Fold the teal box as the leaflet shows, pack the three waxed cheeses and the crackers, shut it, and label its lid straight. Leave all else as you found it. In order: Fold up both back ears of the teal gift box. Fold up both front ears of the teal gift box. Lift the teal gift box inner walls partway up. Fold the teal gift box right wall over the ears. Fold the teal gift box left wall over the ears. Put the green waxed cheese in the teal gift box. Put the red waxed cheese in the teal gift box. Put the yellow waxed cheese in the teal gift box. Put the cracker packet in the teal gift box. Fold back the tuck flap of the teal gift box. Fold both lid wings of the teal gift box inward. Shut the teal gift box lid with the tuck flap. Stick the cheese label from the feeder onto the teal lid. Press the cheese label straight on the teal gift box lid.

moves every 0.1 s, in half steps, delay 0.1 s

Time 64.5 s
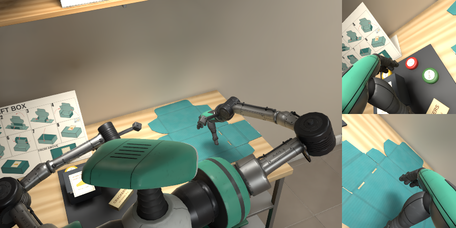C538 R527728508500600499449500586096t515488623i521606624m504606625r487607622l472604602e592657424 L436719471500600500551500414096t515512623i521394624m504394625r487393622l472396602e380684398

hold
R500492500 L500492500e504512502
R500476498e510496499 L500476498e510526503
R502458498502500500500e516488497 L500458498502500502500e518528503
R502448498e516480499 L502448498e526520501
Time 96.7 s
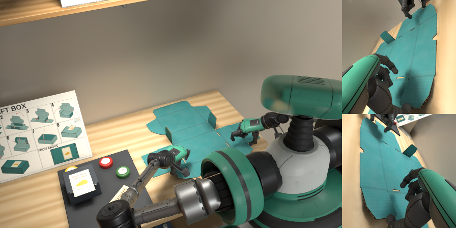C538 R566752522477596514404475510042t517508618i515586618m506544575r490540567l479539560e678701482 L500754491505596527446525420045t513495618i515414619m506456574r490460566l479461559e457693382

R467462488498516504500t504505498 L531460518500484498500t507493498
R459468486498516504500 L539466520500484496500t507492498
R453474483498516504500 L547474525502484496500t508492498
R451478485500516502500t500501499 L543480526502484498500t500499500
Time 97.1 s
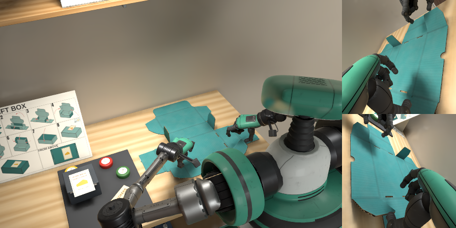C538 R560745519477596515405475520037t520512616i515586618m506544575r490540567l479539560e675703484 L506746494502596526454524414038t519489616i515414619m506456574r490460566l479461559e457694385

R451484481502516500500t496497501e457536512 L545484525502484500500t497503501
R449494477502516500500t495496502e451540511 L547494525502484500500t496504501
R453510481500516500500 L545508525502484500500
R459528488500514500500t498498501 L537528524500486500500
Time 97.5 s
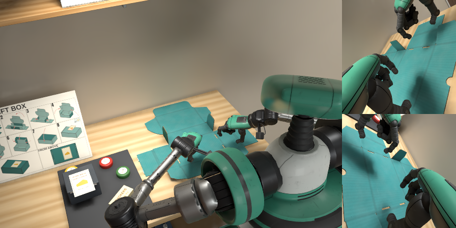C538 R550742516479596518408474530040t516509617i515586618m506544575r490540567l479539560e667711486 L516744500500596528464526410041t516491617i515414619m506456574r490460566l479461559e459702392

R464542492500514500500 L529540522500486500500
R469546490502514500500 L527546518500486500500
R474544491502514500500 L523544513502486500500
R480540493502512500500 L518540509502488500500
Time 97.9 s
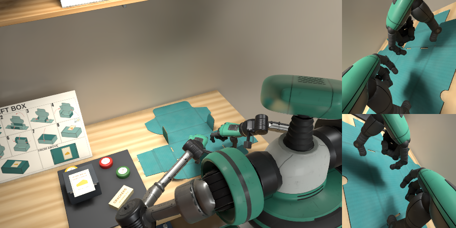C538 R543751514481596520412475539042t515508618i515586618m506544575r490540567l479539560e658720485 L522752504497596527474525407041t515491617i515414619m506456574r490460566l479461559e465713398

R488530495500508500500 L510530507500492500500
R496516498500504500500
R500504500 L500504500500498502500
hold
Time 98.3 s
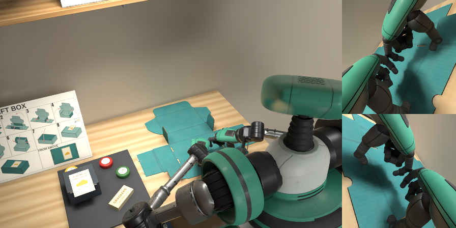C538 R541756513482596521414474544042t515508618i515586618m506544575r490540567l479539560e655725482 L523757505496596527478525406041t515491617i515414619m506456574r490460566l479461559e469718400

hold
hold
R504480496500498500500 L467480486500512500500e467454478
R508462492500494500500 L434462470500526500500
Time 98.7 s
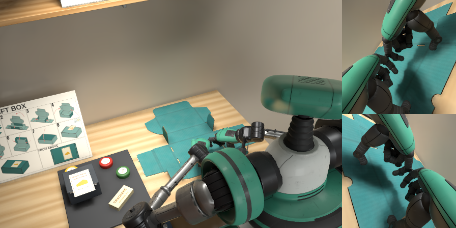C538 R541756513482596521414474544042t515508618i515586618m506544575r490540567l479539560e655725482 L523757505496596527478525406041t515491617i515414619m506456574r490460566l479461559e469718400

R524454495500488500500 L410454459500532500500
R540462500500482500500 L410462457500532498500
R561474514500478500500 L412472459500532498500
R577486520498474500500 L414484461498530498500
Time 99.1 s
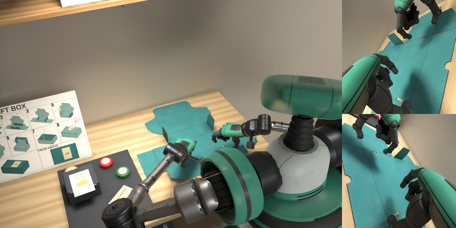C538 R547747512480596520410474535042t515508618i515586618m506544575r490540567l479539560e661719484 L506749497501596528458526413041t515491617i515414619m506456574r490460566l479461559e458699389

R587502525498472500500 L414500463498530500500
R589516525498470500500 L414514463500528500500
R565518520500478500500 L435516472502522498500
R531508512 L469508488
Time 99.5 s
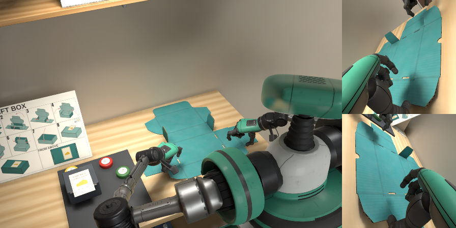C538 R563749517477596515405475517042t515508618i515586618m506544575r490540567l479539560e677703483 L489750489507596526441525423041t515491617i515414619m506456574r490460566l479461559e456687380

hold
R502500502498500500500
hold
hold
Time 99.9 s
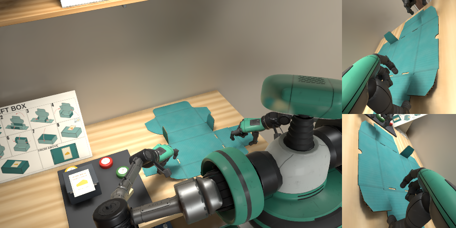C538 R565749518476596514405474515042t515508618i515586618m506544575r490540567l479539560e679699482 L488750489508596527439526425041t515491617i515414619m506456574r490460566l479461559e456686379

R504504500 L506522502
R508508502 L514542505
R510510505 L520536507
R510510505 L518514509
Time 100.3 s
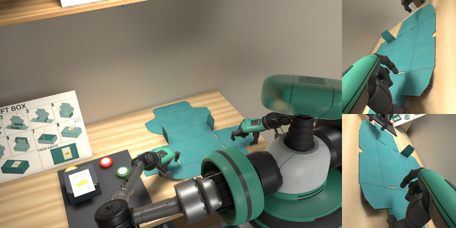C538 R566750518476596515404474515042t515508618i515586618m506544575r490540567l479539560e680698482 L489756489508596526439526425041t515491617i515414619m506456574r490460566l479461559e456689380

R510510505 L522502507
R510510505 L524500507
R510508505 L524500509
R510508505 L522500509
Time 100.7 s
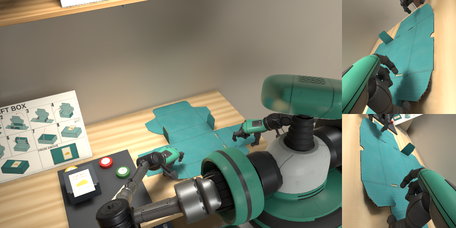C538 R568752519476596514405474515042t515508618i515586618m506544575r490540567l479539560e681698481 L494757491508596526439526425042t515492617i515414619m506456574r490460566l479461559e456691382

R510510505 L508504502
R510510505 L494506498
L490506495
hold
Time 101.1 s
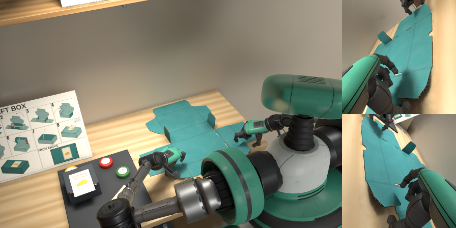C538 R570754520476596514405474515042t515508618i515586618m506544575r490540567l479539560e681697481 L495758491508596527439526425041t515492617i515414619m506456574r490460566l479461559e457692383

hold
hold
R494506506500498500500 L498500500500496500500
R485512509500496500500 L496502500500494500500
R481516511500494500500 L496504500500494500500
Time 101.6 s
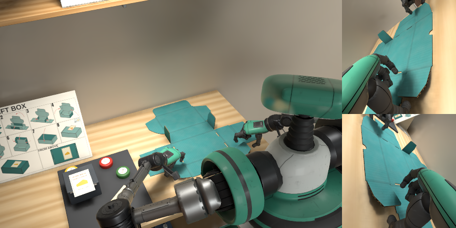C538 R569755521476596514404474514042t515508618i515586618m506544575r490540567l479539560e681698481 L494758491508596527441526424041t515492617i515414619m506456574r490460566l479461559e457692383

R479514509500494500500 L500506500500496500500
R476510501 L512504505
R472502492 L524500509500498500500
R478494491500504500500 L522492509500496500500
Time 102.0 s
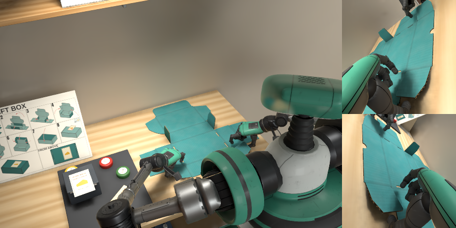C538 R565757522476596513404474511042t515508618i515586618m506544575r490540567l479539560e677702483 L495759492507596527442526422041t515492617i515414619m506456574r490460566l479461559e457692383

R484486493500508500500 L516486509500492500500
R480472493500512500500 L518474509500488500500
R472462492500514500500 L525464511500486500500
R469460490502514500500 L529460514500486500500
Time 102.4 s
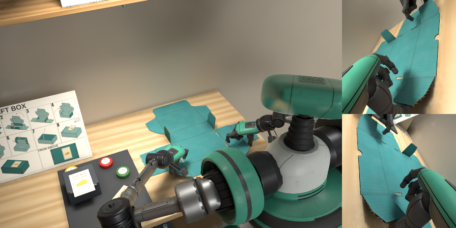C538 R560754520477596514405475517042t515508618i515586618m506544575r490540567l479539560e675705484 L499755494505596527447526419042t515492617i515414619m506456574r490460566l479461559e457693384

R465466490502514500500 L533464518500486500500
R461472486500514500500 L537472520500486500500
R457476486500514500500t501501499 L541478520500484500500
R455486485500516500500t501502499 L543488520500484500500
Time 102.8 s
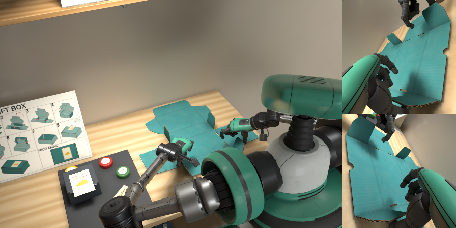C538 R553747518478596517407474526043t514507618i515586618m506544575r490540567l479539560e670709485 L506748498502596527456526414042t515492617i515414619m506456574r490460566l479461559e457695387

R453496483500516500500 L543496522500484500500e512534535
R455508481500514500500t501501500 L543506522500486500500
R457516484502514500500 L539514520500486500500
R463526488502514500500t502501500 L535526518500484500500
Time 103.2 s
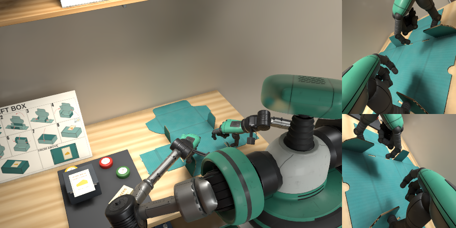C538 R544747515480596519410475536041t514508617i515586618m506544575r490540567l479539560e660717485 L514748502500596527465525410042t515492617i515414619m506456574r490460566l479461559e459702394

R467534488500514500500 L529532516502484500500t501499501
R476540491500514500500 L521538511502488500500
R484536495502512500500t501500500e481522487 L514536509500490500500
R492524498 L508524504
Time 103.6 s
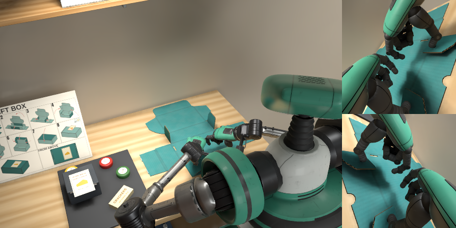C538 R538754513482596521414475545040t516509617i515586618m506544575r490540567l479539560e652725483 L519755505497596527474526407041t515492618i515414619m506456574r490460566l479461559e464711399

Rt500499500
Lt501499500
Rt500499501 Lt501500499
R502496502 L498498500
R512464509500492500500t500498501 L488464499500508500500
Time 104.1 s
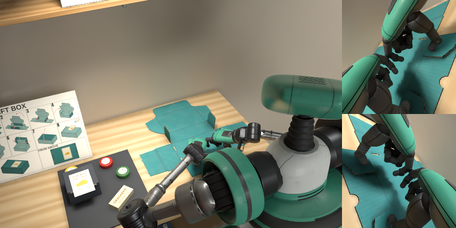C538 R537755513483596522415474546041t515509617i515586618m506544575r490540567l479539560e651726482 L520757505497596527476525406040t514491617i515414619m506456574r490460566l479461559e466713400

R521428517500484502500 L474428497500516502500t501501500
R530414528500478502500 L458414496500522502500
R538426538498476500500 L446428497500524500500
R549446555498472500500t500501499 L428448502500528498500
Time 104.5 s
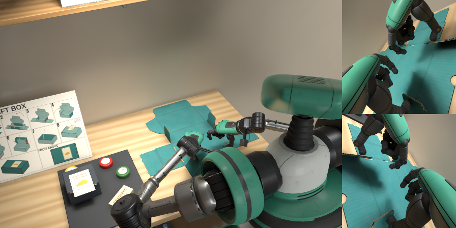C538 R541745516480596520411474538042t515507618i515586618m506544575r490540567l479539560e655719487 L516746505498596527467525409041t515492617i515414619m506456574r490460566l479461559e461705398

R556466569498470500500 L413466507500530498500
R562484578500468500500 L401484510500532500500
R566496580500466500500 L397498510500534500500
R568508578500466500500 L397510508500534500500
